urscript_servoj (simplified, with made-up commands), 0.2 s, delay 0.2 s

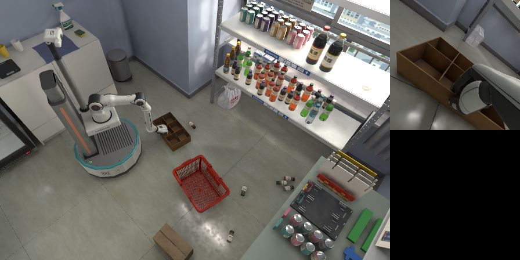R joints 16 88 93 -15 -44 11, 557 -58 89, 0 0 -100, 98 20 0, 0, tips 23 55 176, 34 74 177, 7 73 177, -14 61 79, -31 59 72. Torso joints 201. Base. Camera 158 -1621 2333, 27 52 -81, 89 -45 1
servoj([0.2765, 1.5436, 1.6178, -0.2670, -0.7684, 0.1872])
rq_move(255)
set_thumb([0.023, 0.055, 0.176])
set_index([0.034, 0.074, 0.177])
set_middle([0.007, 0.073, 0.177])
set_ring([-0.014, 0.061, 0.079])
set_little([-0.031, 0.059, 0.072])
set_torso([0.201])
set_base([0.000, 0.000, 0.0000])

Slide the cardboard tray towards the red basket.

servoj([0.2804, 1.5460, 1.6113, -0.2688, -0.7643, 0.1860])
set_thumb([0.021, 0.082, 0.165])
set_index([0.031, 0.064, 0.173])
set_middle([0.007, 0.058, 0.169])
set_ring([-0.014, 0.062, 0.079])
set_little([-0.030, 0.059, 0.072])
set_base([0.000, 0.000, 0.0003])
